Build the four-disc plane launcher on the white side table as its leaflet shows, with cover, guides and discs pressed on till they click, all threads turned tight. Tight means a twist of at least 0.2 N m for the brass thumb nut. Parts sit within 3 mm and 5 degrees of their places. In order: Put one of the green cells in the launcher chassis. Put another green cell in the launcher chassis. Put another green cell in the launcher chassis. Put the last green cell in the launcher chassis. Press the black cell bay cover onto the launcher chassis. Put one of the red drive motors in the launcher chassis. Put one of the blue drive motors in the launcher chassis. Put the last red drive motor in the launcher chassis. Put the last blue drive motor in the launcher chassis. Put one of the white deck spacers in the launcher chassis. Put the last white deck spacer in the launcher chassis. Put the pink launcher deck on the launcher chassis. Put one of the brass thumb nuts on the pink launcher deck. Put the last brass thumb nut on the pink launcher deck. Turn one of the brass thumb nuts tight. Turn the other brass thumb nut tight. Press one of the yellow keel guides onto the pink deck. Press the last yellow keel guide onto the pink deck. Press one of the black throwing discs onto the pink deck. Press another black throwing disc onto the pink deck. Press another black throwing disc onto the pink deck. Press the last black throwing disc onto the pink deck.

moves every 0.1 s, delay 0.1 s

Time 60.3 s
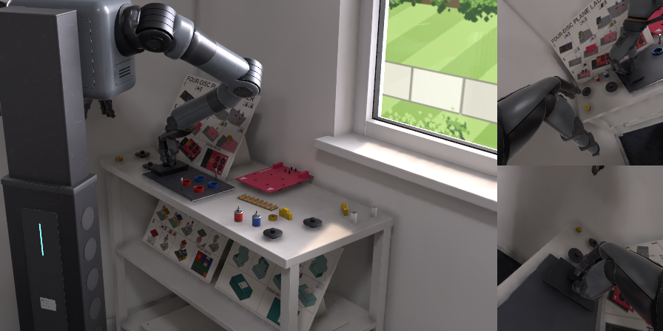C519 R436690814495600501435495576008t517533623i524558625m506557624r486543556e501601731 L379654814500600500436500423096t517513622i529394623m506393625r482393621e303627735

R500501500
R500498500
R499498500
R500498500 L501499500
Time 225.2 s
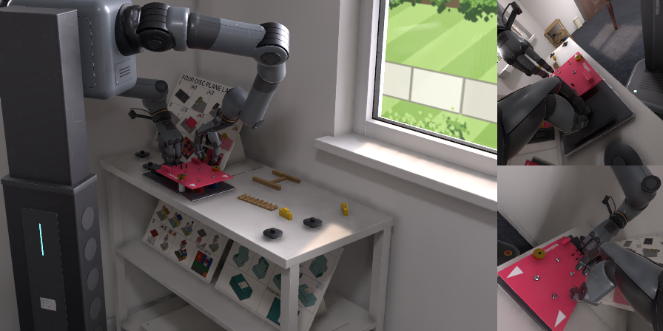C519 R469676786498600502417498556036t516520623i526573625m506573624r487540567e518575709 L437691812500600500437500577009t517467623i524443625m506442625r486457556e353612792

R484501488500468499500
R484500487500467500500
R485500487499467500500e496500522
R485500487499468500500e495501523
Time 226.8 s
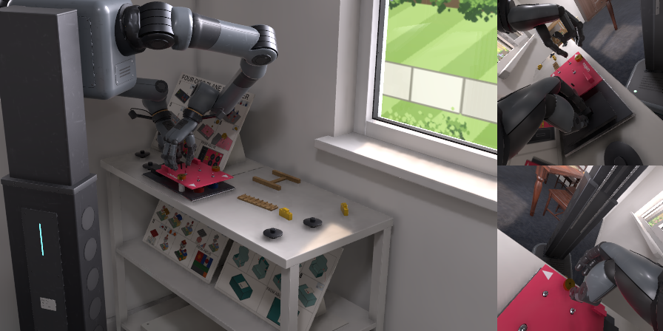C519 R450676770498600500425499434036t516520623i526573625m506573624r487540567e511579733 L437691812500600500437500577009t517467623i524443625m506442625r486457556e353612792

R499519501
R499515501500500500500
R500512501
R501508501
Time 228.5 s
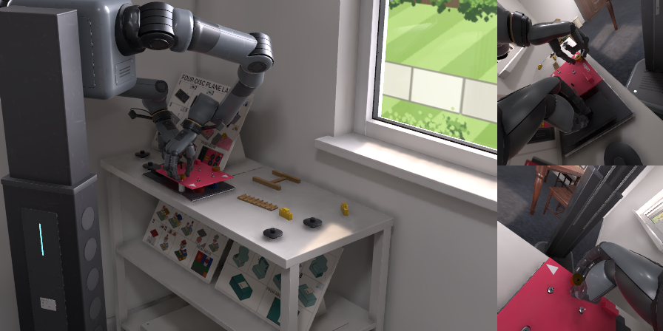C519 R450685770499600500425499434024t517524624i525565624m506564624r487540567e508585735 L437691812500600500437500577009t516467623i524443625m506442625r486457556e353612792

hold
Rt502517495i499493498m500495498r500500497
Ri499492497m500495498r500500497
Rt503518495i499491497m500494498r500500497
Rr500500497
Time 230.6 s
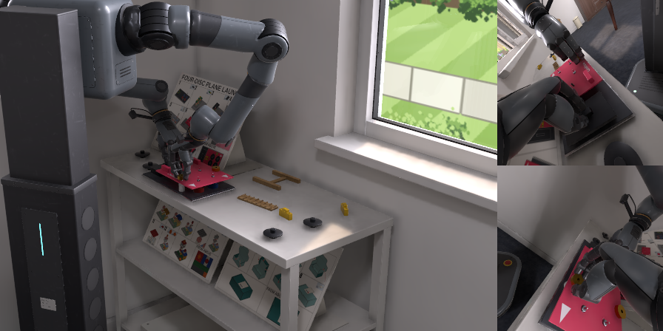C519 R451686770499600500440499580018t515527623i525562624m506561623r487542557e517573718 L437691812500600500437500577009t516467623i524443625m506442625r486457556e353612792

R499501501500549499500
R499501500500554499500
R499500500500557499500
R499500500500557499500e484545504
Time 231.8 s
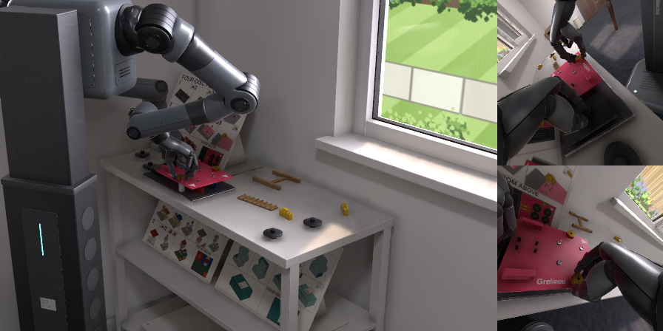C519 R450686769498600499599502514020t516527623i525565625m506563624r486543556e499610721 L437691812500600500437500577009t516467623i524443625m506442625r486457556e353612792

R500500501500453500500t500497500i500502500m500503500e524466502
R500500501500446500500t500499500i500502500
R501500501499444500500e525456496
R501500501499443501500m500502500r500499501
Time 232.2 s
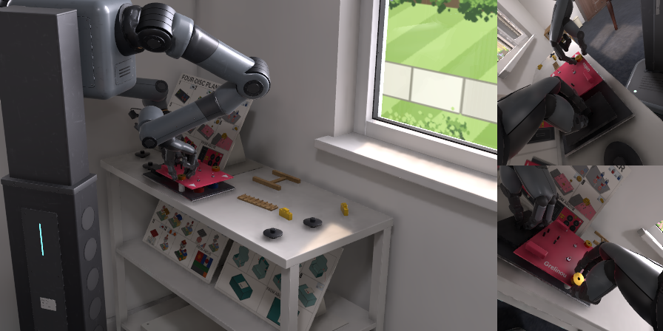C519 R450686770500600500573500568025t517524623i525567625m506566624r486543556e507597722 L437691812500600500437500577009t516467623i524443625m506442625r486457556e354612792

R500500501499443501500i500501500m500502500r500499505e519455493
R500500501500444501500m500502501r500498507
R500500501500444502500i500499500r500498508e510464496
R501501500499450501500t500504501i499495500m500496501r500499507
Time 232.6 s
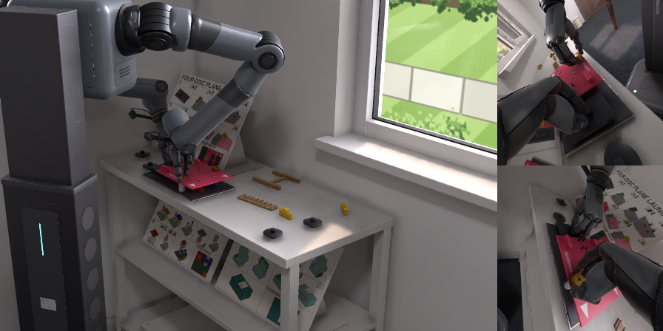C519 R450686770501600500498500600027t517525623i525568625m506568624r487542560e515580720 L437691812500600500437500577009t516467623i524443625m506442625r486457556e354612792

R502501501499462501500t500500501m500495500
R502501502499477501500t500499500i500495500m500495500r500500502
R502501501499490500500t501506498i500497499m500498499
Rt501514496i500494498m500495497r500500497
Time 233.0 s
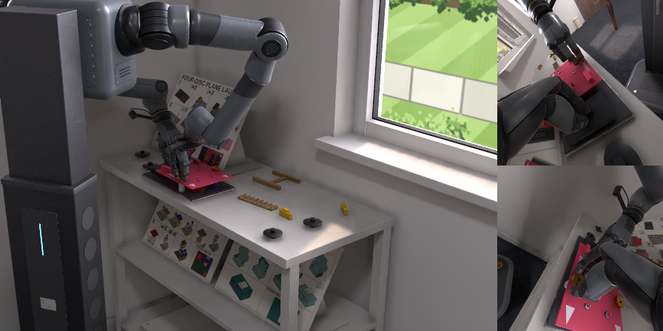C519 R451686770500600500444500583022t517525624i525564625m506564625r487541567e516573719 L437691812500600500437500577009t516467623i524443625m506442625r486457556e353612792

Rt502521494i499491497m500492496
Rt502518495r500500497
R500500501500508501500i499490497m500492497r500500497
R500499501500519501500r500500497
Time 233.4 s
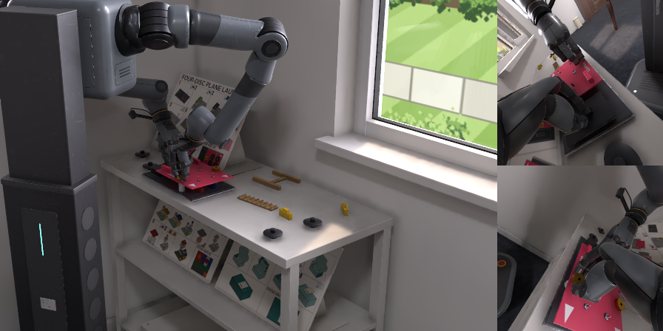C519 R451686770501600500442500582018t517529623i525564624m506564624r487541564e516573719 L437691812500600500437500577009t516467623i524443625m506442625r486457556e353612792

R499499502500533501500t502517495r500500497e498508503
R499500502500546500500r500500497
R500500502500554499500e492530505 L499504501
R500500501500556499500t503518495i499492497r500501497e488537507
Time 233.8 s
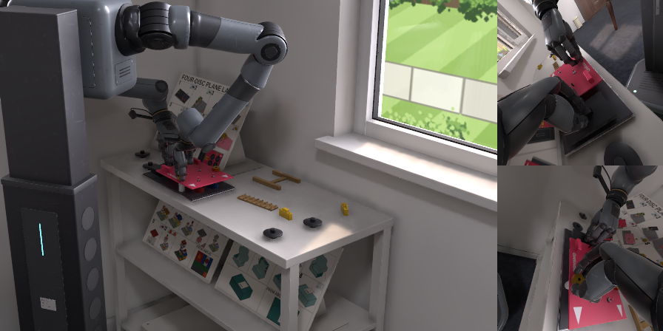C519 R451686770499600499485500599017t516529623i525563624m506563624r487541560e516577719 L437691812500600500437500577009t516467623i524443625m506442625r486457556e354612792

R500500501501556499500
R500500500500557499500e479544508
R500500500500557499500r500501499
R500500500500557499500t503516495e473543505
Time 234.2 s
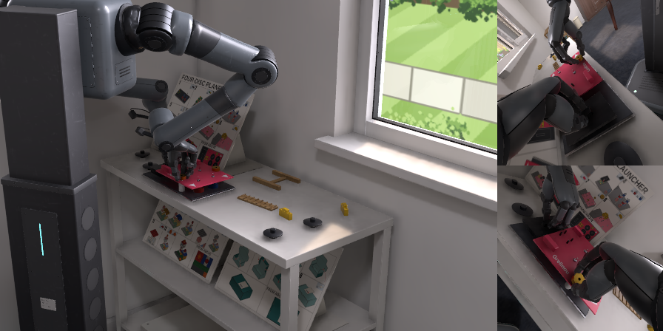C519 R450686770498600499563502578017t516529623i525563624m506563624r487541558e509594722 L437691812500600500437500577009t516467623i524443625m506442625r486457556e353612792

R500500500500550499500t501508498i500496499m500496499
R500500500500538499500t499500500i500499500m500499500r500499500
R501499499500517499500t500499500i500501500m500501500
R501499499500492499500t500498500i500501500m500502500e504493503
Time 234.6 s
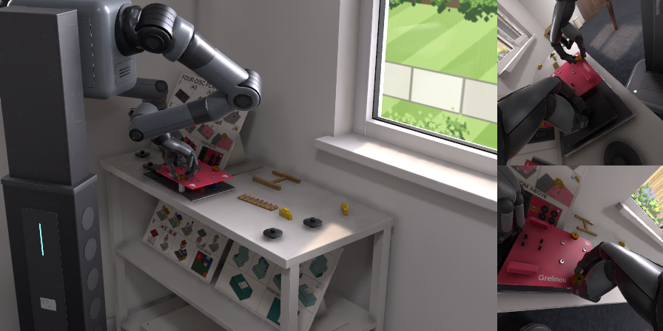C519 R450686770498600500597502523018t517529623i525564624m506564624r487542557e500609722 L437691812500600500437500577009t516467623i524443625m506442625r486457556e353612792

R501500500500469499500t500498500i500502500 Lt502482494
R500500502500453500500t499498500m500503500
R500500501499446500500t499498500i500502500e526460499
R500500501499443501500
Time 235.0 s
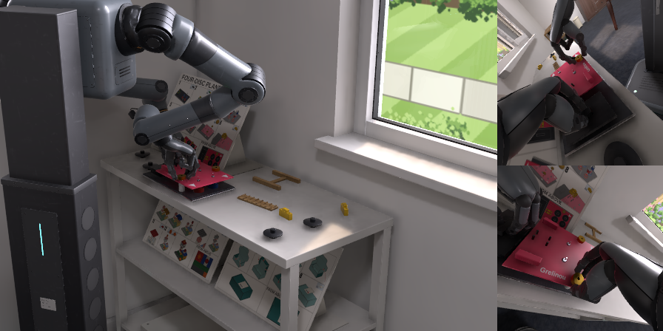C519 R450686769499600500586501551024t516526623i525567625m506566625r487541557e504602722 L437691812500600500437500577009t516467623i524443625m506442625r486457556e353612792

R500500501500442501500r500500502e523453494
R500500501500442501500t501500500m500501500r500499504
R500499501500442501500t501500500i500501500r500499505e514458494
R499499501500442501500r500499506
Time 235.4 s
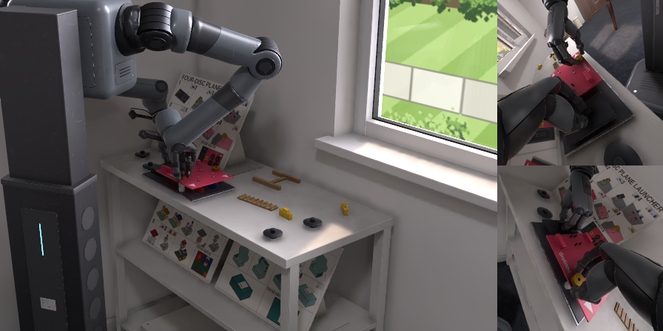C519 R450686770500600500530500595027t516525623i525568625m506568624r487541558e514584721 L437691812500600500437500577009t516467623i524443625m506442625r486457556e353612792

R500500500499446501500r500500505
R501500500499450501500r500500504
R501500500499452501500
R503501500499452500500
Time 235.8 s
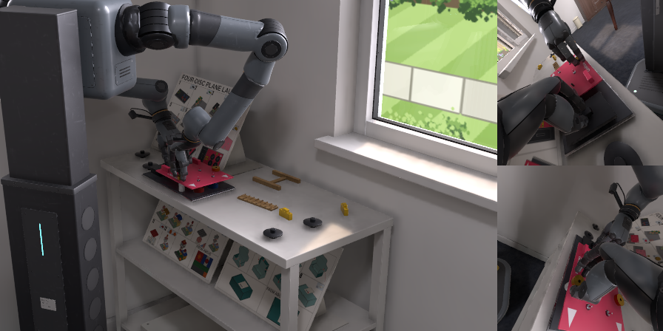C519 R450686770500600501444499583029t517524624i526569625m506569625r487540565e516573718 L437691812500600500437500577009t516467623i524443625m506442625r486457556e353612792

R505501500499451499500e498520488
R503500500499449500500
R500499502499445501500
R500500502499443501500
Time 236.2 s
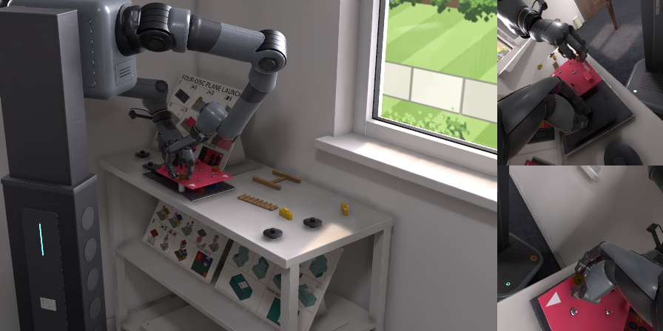C519 R450685770500600501403499526028t517524623i526569625m506569625r487540566e516580715 L437691812500600500437500577009t516467623i524443625m506442625r486457556e353612792

R500500501499444500500t500502500i500498500m500498500
R501500500499452500500t500500501i499495500m500495500
R501500501499464500500t500501500i499495500
R501501500499479499500i500497500m500498500
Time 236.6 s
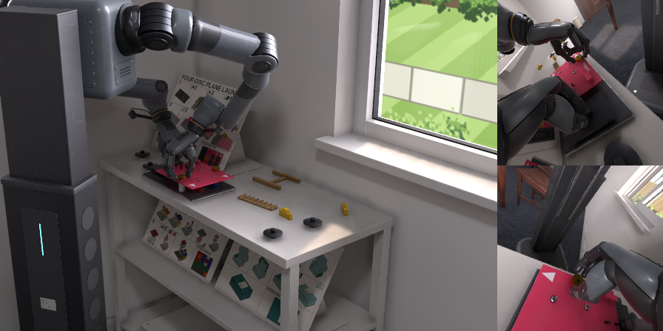C519 R450685770498600501410499457027t517524624i525568625m506568625r487540566e510584730 L437691812500600500437500577009t516467623i524443625m506442625r486457556e353612792

R501501501500491499500t500506498i500499499m500500499
Rt501514497i500495498m500496498r500501498
Rt501521495i499492498m500492497r500500497
Rt502520494i499491497m500492497
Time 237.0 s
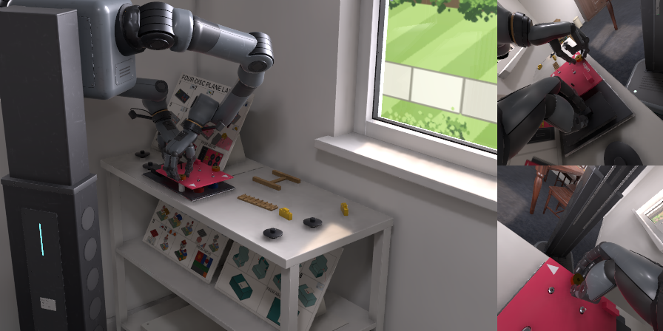C519 R450685770499600500424499435021t517527623i525564624m506564624r487540566e508585735 L437691812500600500437500577009t516467623i524443625m506442625r486457556e353612792

R500500500499509500500t502519495i499490497m500494498r500500497
R500500500500522500500r500500497
R500500500500537500500
R500500500500548500500r500500497
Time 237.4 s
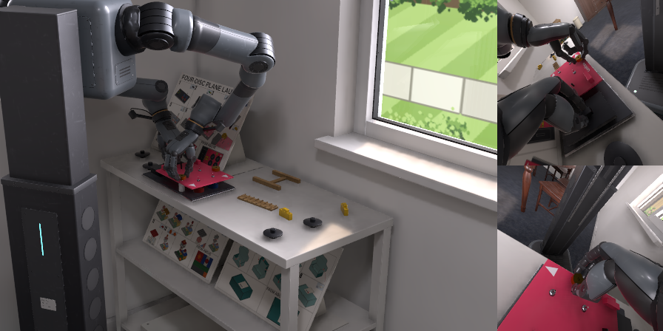C519 R450686770499600500415499447017t516529623i525564624m506561623r487541562e510584731 L437691812500600500437500577009t516467623i524443625m506442625r486457556e353612792

R500500500500555500500
R500500500501556500500
R499500501501551500500t504518494r500501498
R499500501500545500500
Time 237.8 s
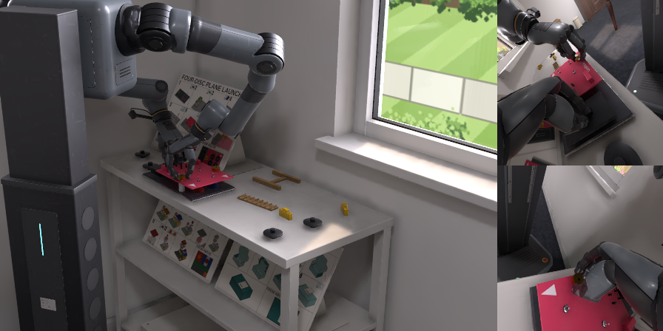C519 R451686770500600500402500519017t515529623i525564624m506562623r487540559e515582715 L437691812500600500437500577009t516467623i524443625m506442625r486457556e353612792

R499500501500541501500
R498500502501539501500r500501499e501478521
R499500501501540500500
R500500501500542499500t505520494r500501499
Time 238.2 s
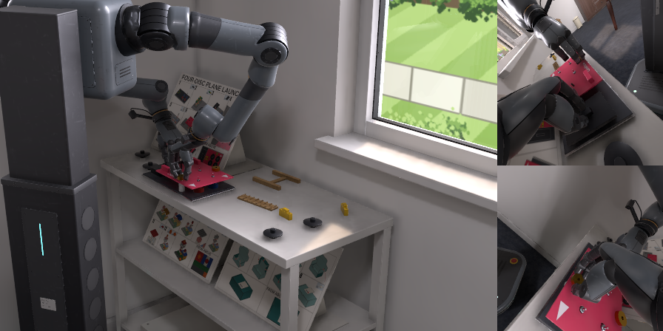C519 R451686770499600500432499573018t515528623i525563624m506561623r487542557e517574716 L437691812500600500437500577009t516467623i524443625m506442625r486457556e353612792

R500500501500548499500
R500500501500553499500e494525505
R500500500500556499500
R500500500500557499500e486540507
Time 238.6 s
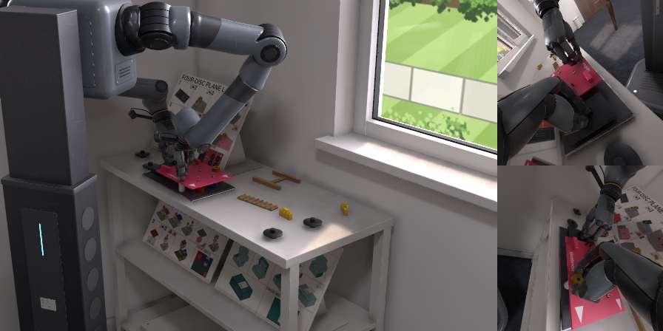C519 R451686770499600499495500600017t517528623i525563624m506561623r486543557e515578720 L437691812500600500437500577009t516467623i524443625m506442625r486457556e353612792

R499500500500556499500
R499500501500556499500e477544509
R500500500500557499500
R500500500500554498500t503513496i499493498m500496498e474540503
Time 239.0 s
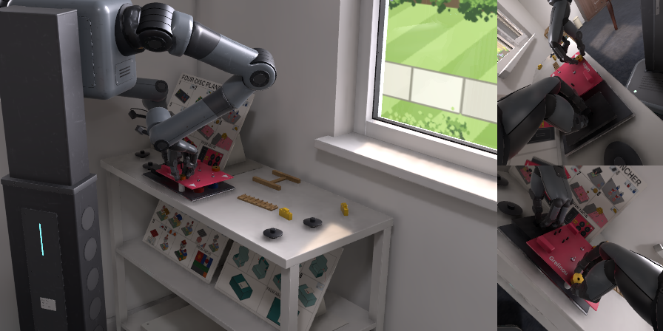C519 R451686770498600499571502571017t517529623i525564624m506561623r486543557e508595723 L437691812500600500437500577009t516467623i524443625m506442625r486457556e353612792

R500500500500544498500t501504499i500498499m500499499
R500500501500529499500t500499500i500501500m500501500
R500500501500504500500t500499500i500501500m500501500
R500499501500480500500t500498500i500502500m500502500e510485504
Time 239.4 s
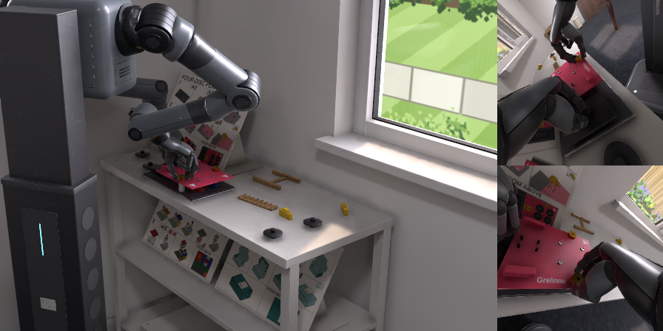C519 R450686769499600500599501514019t517527623i525565624m506562623r486543557e499609722 L437691812500600500437500577009t516467623i524443625m506442625r486457556e353612792

R501499501500460500500t500498500i500502500m500503500
R501500501499449500500t500498500i500502500e524463501
R500501501499444500500
R500500501500443500500e523456495
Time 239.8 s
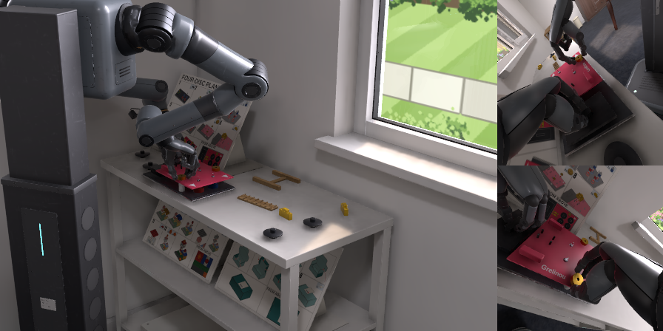C519 R451686770500600499580501560024t517525623i525567624m506565623r486543557e506599723 L437691812500600500437500577009t516467623i524443625m506442625r486457556e353612792

R500500500500443501500
R500500500499442501500m500502501r500499504e516456493
R500500500499443501500m500503501r500499505
R500500501499446501500t500503500i500497500m500499501r500498510e507470497 Lt503481494m500508497
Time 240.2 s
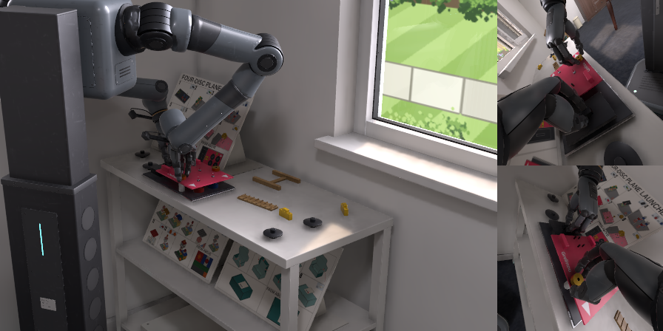C519 R451686770501600500509500600026t517525623i525568624m506566624r487542557e514581721 L437691812500600500437500577009t516467623i524443625m506442625r486457556e353612792

R500501500499456501500t500504500i500496500m500496500
R501501500499468501500t500504500i500496500r500499505
R502501501499483501500t500501500i500501500m500501500r500500501
Rt500506499i500499499m500499499r500500499
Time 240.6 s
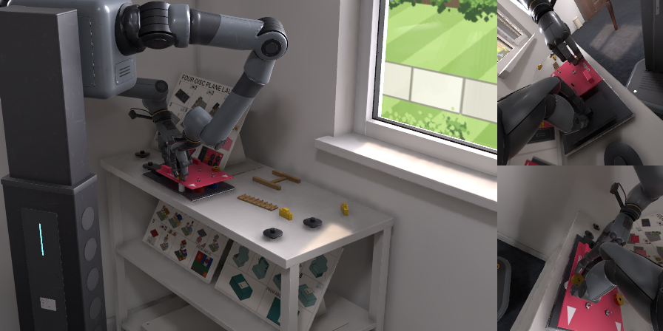C519 R450686770501600501447500585021t517527623i525565625m506564624r487540567e516573720 L437691812500600500437500577009t517467623i524443625m506442625r486457556e354612792

R501501501t500513496i500495498m500495497r500500497
Rt500515496i499493498m500493498
R500500501500503500500t500511497i500495499m500495498r500500497
R499500502500513500500i500494499m500494499r500500497
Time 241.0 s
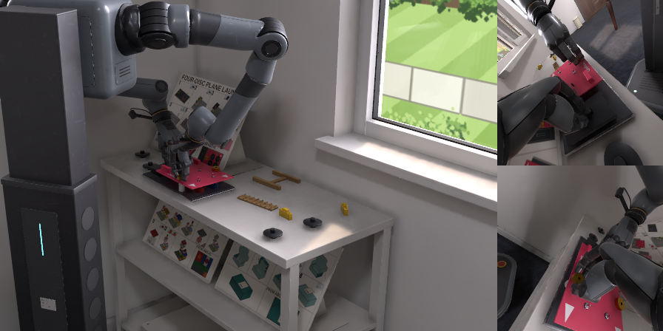C519 R451686769500600500443500582019t518529623i525565624m506564624r487540564e516573719 L437691812500600500437500577009t517467623i524443625m506442625r486457556e354612792

R498500502500525501500r500500497e498504507
R499500502500540500500t501512497m500494498r500500497
R500500502500552500500t502515496r500500497e494525504
R500500501500556499500t503518495i500495498m500494497
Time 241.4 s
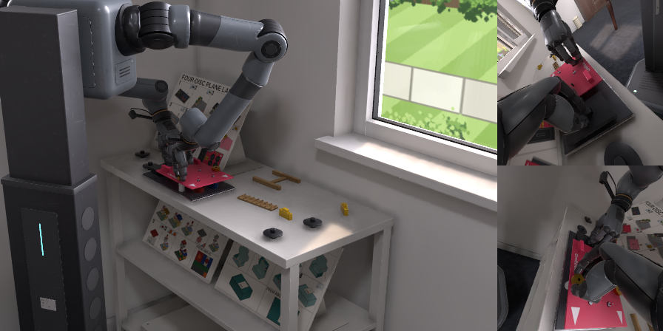C519 R451686770499600500475500597018t516528623i525563624m506563624r487540561e516575720 L437691812500600500437500577009t517467623i524443625m506442625r486457556e353612792

R500500500500557499500i500494498m500493497r500501497e486540507
R501500500500557499500t503519494i499493498m500492497
R501500500500557499500m500491497e478543508
R500500500500557499500r500501499
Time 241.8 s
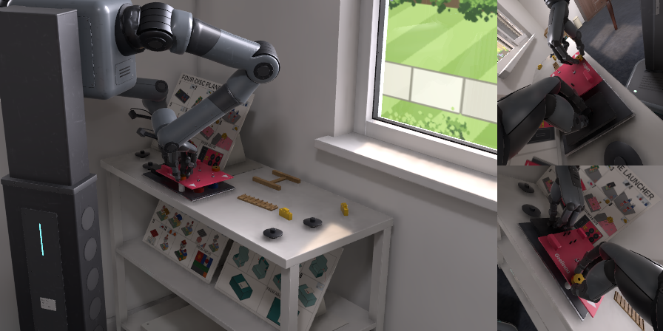C519 R450686770498600499555501584018t517529623i525563624m506564624r487541558e510591722 L437691812500600500437500577009t517467623i524443625m506442625r486457556e353612792

R500500500500554498500t502513497i500494499m500494498e474540503
R501500499499544499500t500504499i500498499m500498499
R501500499499529499500t500499500i500501500m500501500r500499501
R501500499500504499500t500499500i500501500m500502500
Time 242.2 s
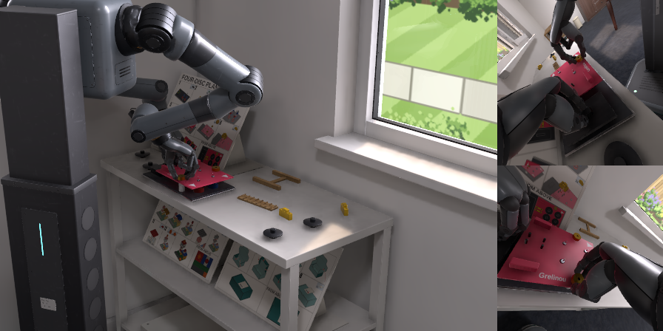C519 R450686770498600500596502529018t517529623i525564624m506564624r487542557e501607723 L437691812500600500437500577009t517467623i524442625m506442625r486457556e353612792

R501500499500480500500t500499500i500502500m500502500e510486503
R501500501500460500500t500498500i500502500m500502500 L500504501
R500500501500448500500e524463501
R500500501500443500500
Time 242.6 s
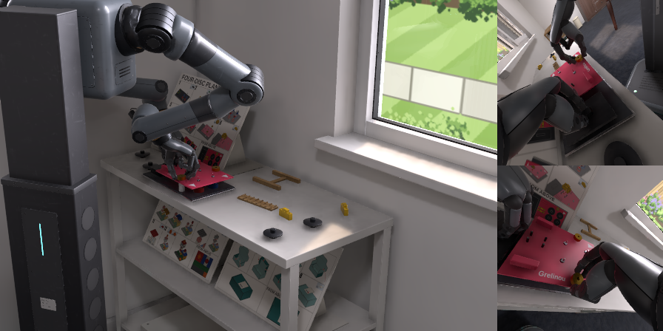C519 R451686769499600500591501542024t517526623i525566624m506566624r487541558e503603724 L437691812500600500437500577009t517467623i524443625m506442625r486457556e353612792

R500500501499442501500i500501500m500501500r500500502e524454494
R500500500499441501500i500501500m500501500r500499504
R500499500500441501500m500501500e517455493
R499500500500442501500m500501500
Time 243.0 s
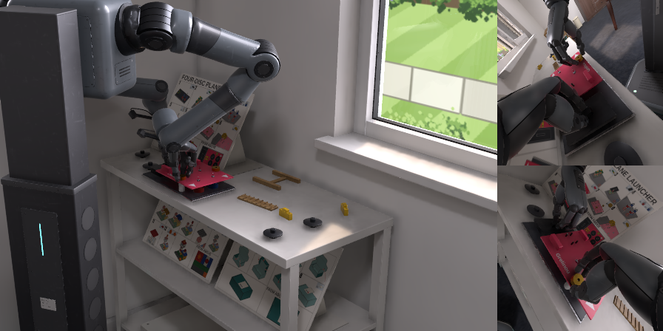C519 R451686770500600500540500591026t517525623i525567624m506567624r487541559e513585722 L437691812500600500437500577009t517467623i524443625m506442625r486457556e354612792

R499500500499444501500r500500502 L499504501
R500500499499449501500e505479495
R501499499499454501500t499501500
R501501499498457500500
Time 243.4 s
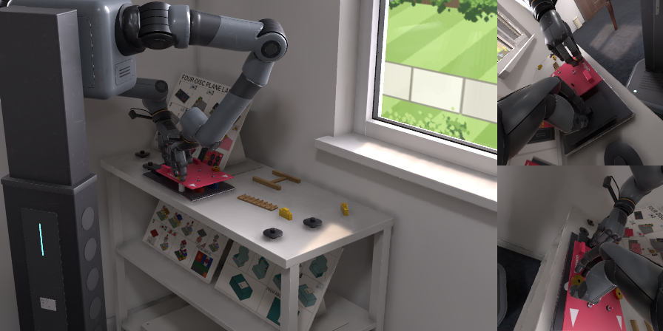C519 R450686770500600501461499592027t518524623i525568624m506568624r487540562e516573720 L437691812500600500437500577009t517467623i524443625m506442625r486457556e353612792

R502501499499454499500e500524473
R504501499499450499500
R502500499499447501500t499502500
R501500500499444501500 L499504501
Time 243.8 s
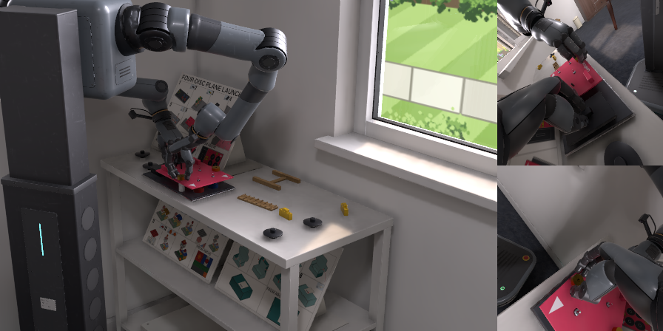C519 R450686770500600501409500541027t517524624i525568624m506568624r487540563e516580713 L437691812500600500437500577009t517467623i524443625m506442625r486457556e353612792

R500500500499443500500t500501500r500500501
R500500500499443500500t501503500i500498500m500498500r500500504
R501500500499453500500t501501500i500496500m500495500
R501500499499466500500t500501500
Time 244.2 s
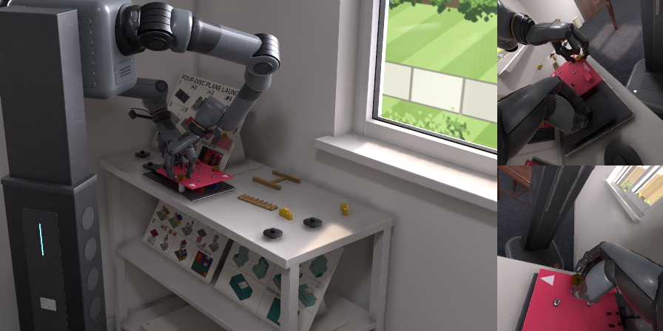C519 R450685770499600501408499462027t517525624i525568624m506568624r487540564e511584727 L437691812500600500437500577009t517467623i524443625m506442625r486457556e353612792

R501500499499481499500i500496500m500495500
Rt500507498i500499499m500500499
Rt501514496i500496498m500497498r500500497
Rt502518495i500494498m500496498
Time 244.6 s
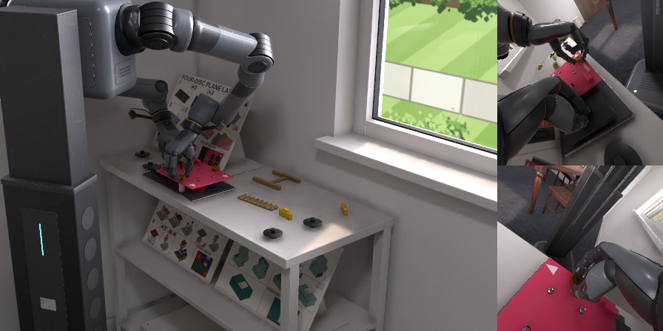C519 R450685770499600500424499435021t517526624i525564625m506563624r487540567e508585734 L437691812500600500437500577009t517467623i524442625m506442625r486457556e353612792

R500500499500502500500i499493498r500500497
R500500499500511500500t502517495i499491498m500495498r500500497
R500500500500524500500t502517495r500500497
R500500500500539500500t503518495i499490498m500494498r500500497
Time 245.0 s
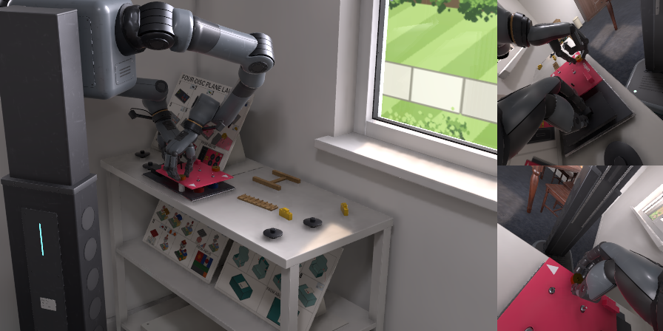C519 R450686770499600500420500440018t516529623i525564624m506562623r487540563e509585733 L437691812500600500437500577009t517467623i524442625m506442625r486457556e353612792

R500501500500550500500m500495498r500500497
R500501500500555500500
R500500500501555500500i499491497r500501497
R500500500501548500500
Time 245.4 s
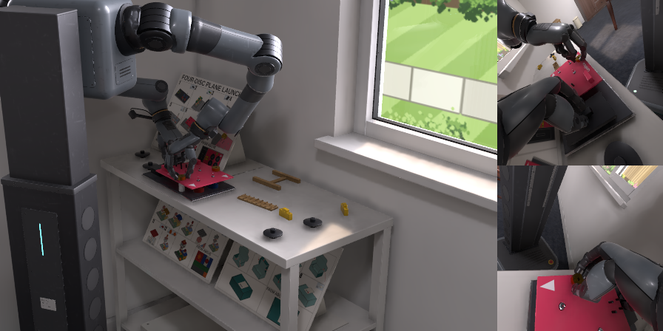C519 R451686770500600500400500503017t516529623i525564625m506561623r487540559e514583718 L437691812500600500437500577009t517467623i524443625m506442625r486457556e353612792

R500501500501541500500
R499501501501537500500t504518495r500501499
R498500501501533501500e500476528
R499500501500531501500e498480529
